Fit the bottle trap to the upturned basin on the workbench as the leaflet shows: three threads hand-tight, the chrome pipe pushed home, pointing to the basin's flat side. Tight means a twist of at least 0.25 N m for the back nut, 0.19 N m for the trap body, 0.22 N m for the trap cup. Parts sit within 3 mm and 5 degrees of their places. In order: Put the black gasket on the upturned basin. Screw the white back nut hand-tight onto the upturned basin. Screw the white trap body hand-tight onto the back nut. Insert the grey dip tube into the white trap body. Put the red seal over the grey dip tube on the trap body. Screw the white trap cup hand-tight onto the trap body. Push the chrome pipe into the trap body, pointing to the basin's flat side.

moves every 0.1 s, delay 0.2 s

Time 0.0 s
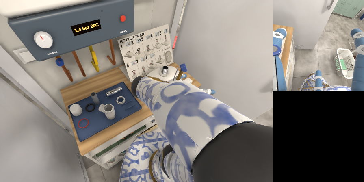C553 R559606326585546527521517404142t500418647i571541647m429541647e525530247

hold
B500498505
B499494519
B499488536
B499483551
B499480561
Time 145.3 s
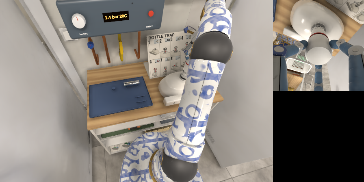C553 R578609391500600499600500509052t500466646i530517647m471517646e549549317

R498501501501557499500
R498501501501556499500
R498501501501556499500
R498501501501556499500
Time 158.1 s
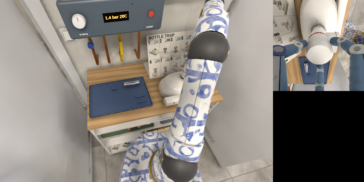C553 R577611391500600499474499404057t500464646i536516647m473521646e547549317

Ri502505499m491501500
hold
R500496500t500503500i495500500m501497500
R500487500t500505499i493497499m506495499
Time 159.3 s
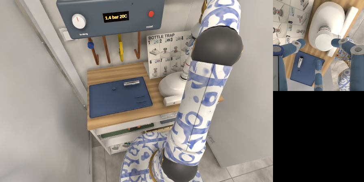C553 R574598392505598519512518402065t500460646i535520647m465520647e544540305

R471513505511466486500
R470519505509466485500
R467524505507466484500
R464530505504465484500
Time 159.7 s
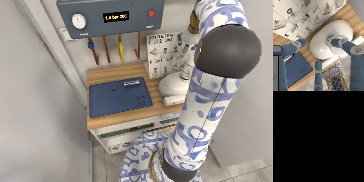C553 R563601395508591540562527426064t500460646i534520647m465520647e539533292

R463533503502465484500
R462535501501465485500
R460534500500466486500
R457532499500466486500
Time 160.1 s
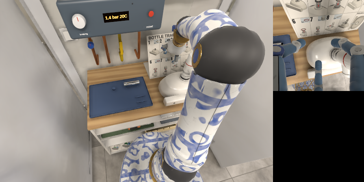C553 R548613397506586550594512469064t500460646i534520647m465520647e537532289

R455529498500466485500
R454526497499466485500
R453524497499466485500
R453523497499465484500
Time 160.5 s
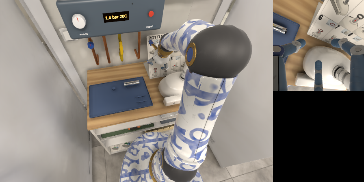C553 R530627396499585552598489519064t500460646i534520647m465520647e535534293

R454524496498465484500
R455524498497466484500e493512522
R458524499496466484500
R461525499494466484500
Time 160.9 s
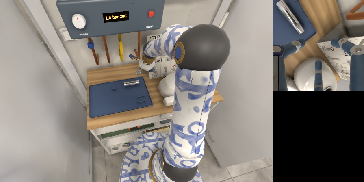C553 R512636395494587549575471560064t500460646i534520647m465520647e531537300

R465525499493466485500
R473526501492467487500
R481525501493471489500
R490520501494478492500
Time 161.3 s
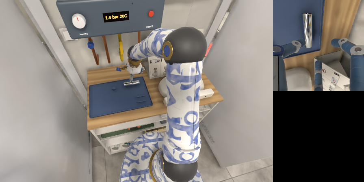C553 R494647394493592539527464589064t500460646i534520647m465520647e528544312

R495514500496484494500
R499507500
R500502500499498500500
hold
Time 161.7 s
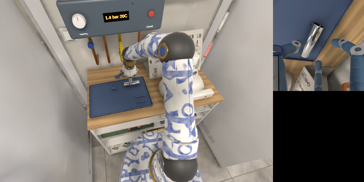C553 R487657394495596526483473595064t500460646i534520647m465520647e528552321

hold
R501507500500500500500
R502515501500499500500
R502518501
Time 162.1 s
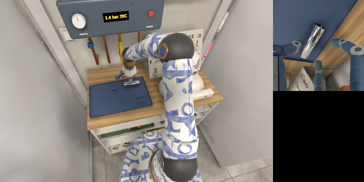C553 R487658394495597525481474595064t500460646i534520647m465520647e528552322

R501517500500499500500
R500515499
R500513500
R500508500
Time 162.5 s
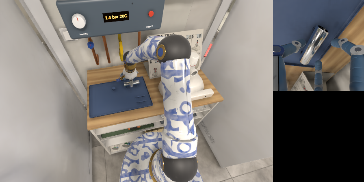C553 R488665394494597525480474594064t500460646i534520647m465520647e528555325

hold
hold
hold
hold
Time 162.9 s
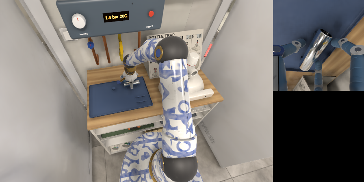C553 R488669394494597525479474594064t500460646i534520647m465520647e527557326

hold
R501499500
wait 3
Rt500505501i495497500m505497500
Rt500511501i490494500m510494500
Rt500512500i489494500m511494500
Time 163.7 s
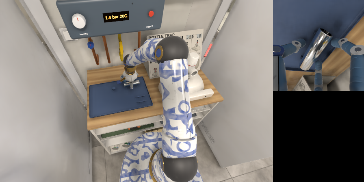C553 R488668394494597525479474594064t500460646i534520647m465520647e527557326

Rt500503499i498499499m502499499
Rt500506498i493496498m507496498
Rt500510496i488493495m512493495
Rt500515495i482490493m517490493
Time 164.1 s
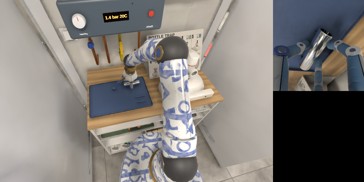C553 R488668394494597525479474594045t500469647i526515647m474516647e527557326

Ri486491494m513491494
Rt500515495i492491496m507491496
Rt500514496i494492497m506493498
Rm505493497
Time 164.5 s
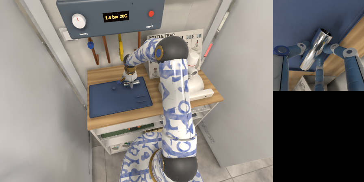C553 R488668394494597525479474594028t500471646i513512643m486513642e527557326

hold
hold
R500490500
R501479500502498499500
R507468499507489498500
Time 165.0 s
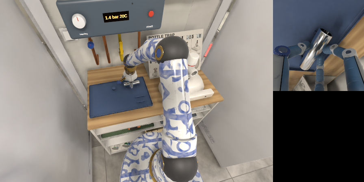C553 R488668394494597525479474594027t500472647i512513643m487513643e527557326

R513462497511480496500
R524460495513475493500t500512495i498492497m503493498
R533463494514474490500
R540467494513474488500t500512496i498493498m502493499
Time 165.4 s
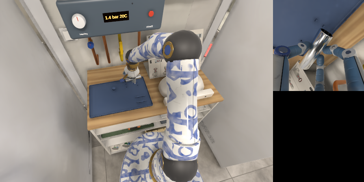C553 R491656394493594533465467587026t500472646i512513643m487513643e531549318

R543471493510475486500m502493498e526482468
R545473493506476485500t500513495i497492497m503493497
R547476491503477483500t500512495i498493497
R548481489500477482500t500511496i499493498m501494498
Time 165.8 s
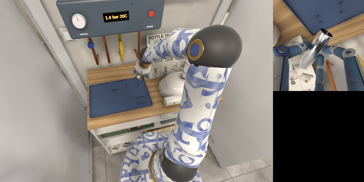C553 R510640391493587549425463555026t500472646i512513643m487513643e540538303

R550486488497477482500
R550492485493478484500t500512496i497493498m502493498
R550497481490479486500t500513495i497492497m503493497
R547500475487480489500
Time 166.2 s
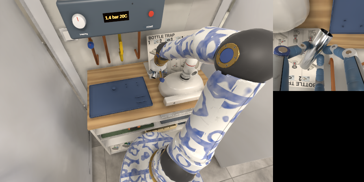C553 R530633386499589546405485526026t500472646i512513643m487513643e550535292

R544502470485480492500
R541501467485482495500
R540499464484483496500e524505487
R539497464485485498500
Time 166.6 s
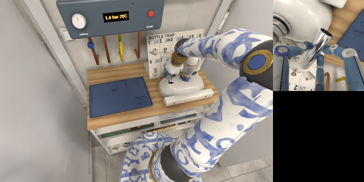C553 R550633375500596529400501496026t500472646i512513643m488513643e559535286

R540494466486488500500
R542489471489491500500
R544485476491495500500
R540486485493499500500
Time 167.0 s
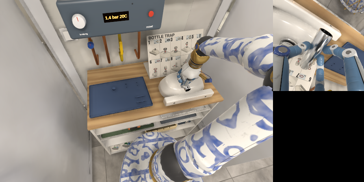C553 R567631359498599510403501475026t500472646i512513643m488513643e568537279

R533489495495502499500
R522495504497504499500
R511500509499505499500
R504502507499504499500
